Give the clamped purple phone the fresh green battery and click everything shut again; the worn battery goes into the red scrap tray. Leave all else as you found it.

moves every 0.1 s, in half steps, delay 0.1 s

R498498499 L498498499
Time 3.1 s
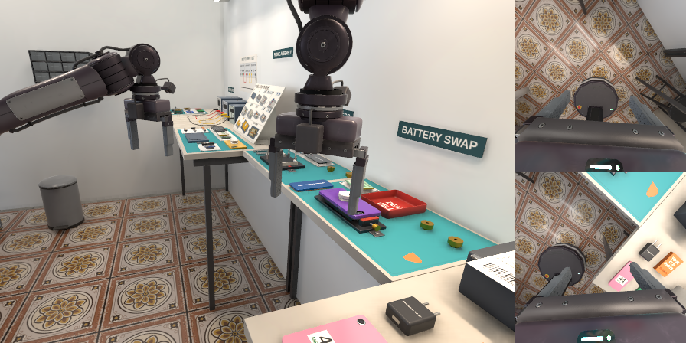C518 R520548351500600500588500452110e499454285 L432550430500600500588500452110e357528391

R498494499 L498494499
R496480499e503486503 L498482499e502482501
R496464499e503468503 L498466499e502464501
R498452499e500458502 L496452501e504456501
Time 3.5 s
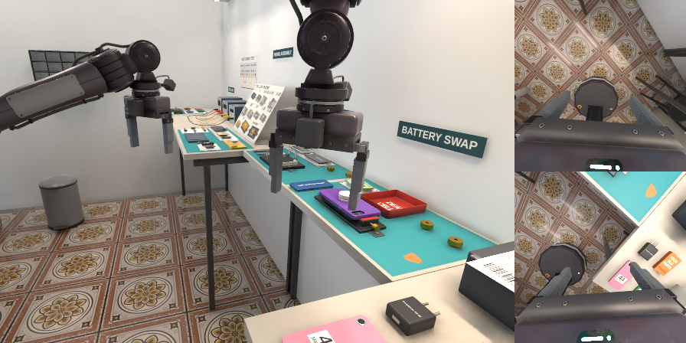C518 R520545351500600500588500452110e499453285 L432547430500600500588500452110e357526391

R498448499e500460502 L496448499e507456502
R496450499e500462502 L498452499e505456503
R498456500e503462503 L498458499e502456501
R498458499e503460503 L498458500e502456501
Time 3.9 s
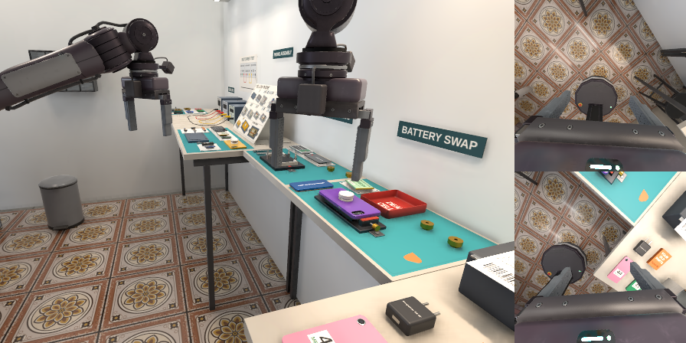C518 R520534351500600500588500452110e498443285 L432536430500600500588500452110e357517391

R498458499e503460503 L498458500e502456501
R496466499e503462505 L496466499e500458500
R496482501e503476505 L496484499e500472498
hold
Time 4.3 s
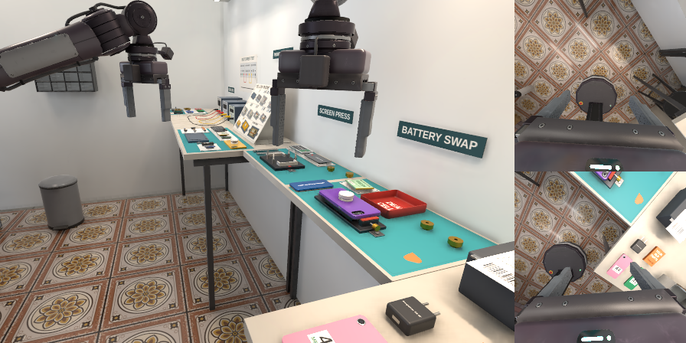C518 R520526351500600500588500452110e499434285 L432528430500600500588500452110e357507391

hold
L498496499
R498496499
R496496499500500500460
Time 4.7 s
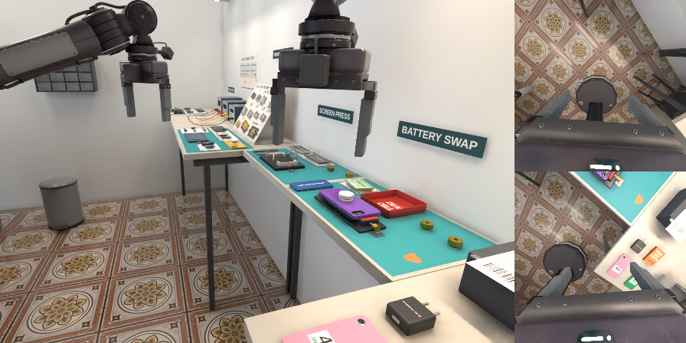C518 R520527351500600500588500452110e499433285 L432529430500600500588500452110e357506391

R488498503500500500460 L496506499
R480498509500500500460 L496516499
R462498521 L498534499
R442498534 L498554500
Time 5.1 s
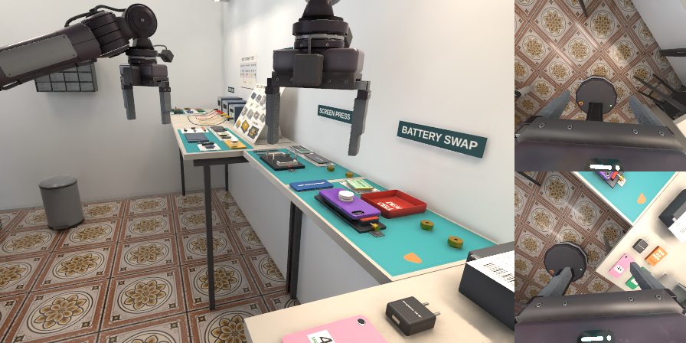C518 R517527352499600500587500452108e499433285 L432531430500600500588500452110e356507391

R428498542500500498468 L496566501
R421498548 L496570499500500500460
R419498548 L496570499500500500460
R419498548 L496570499501502498460
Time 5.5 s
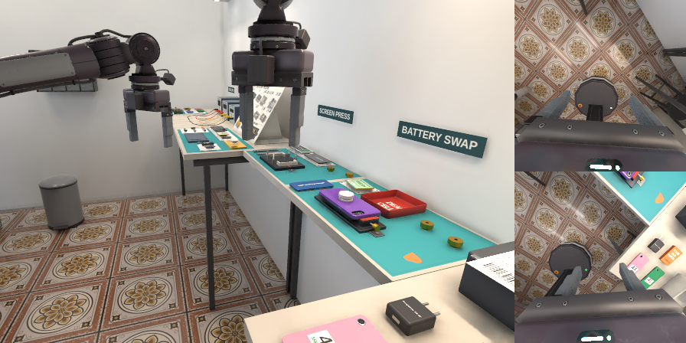C518 R504527361500600500588500452070e502437291 L432544430499600500588500452110e354508388

R419498548 L487568499501508498500
R417498549e519524572 L473564500500514500471
R417502549e519510580 L457548502500522500500
R419506550e516506585 L445528501500532498500
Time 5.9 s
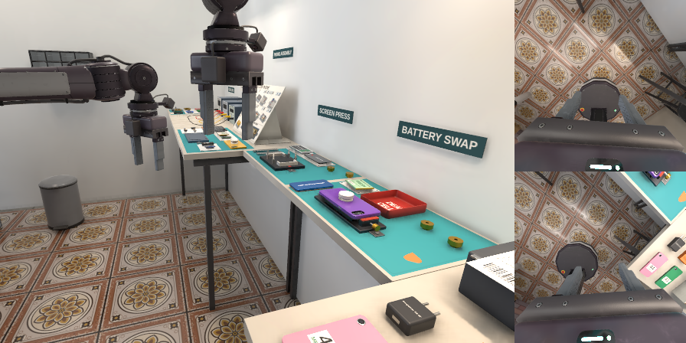C518 R484527373500600500587500452068e506445304 L428561430499600500583500445070e350509385

R417518549e510508594 L439512502500536498500
R415528549e505506600 L438504500500536500500
R419536548e496500606 L438500500502536500500
R419542548e488494612 L440498500500536500500
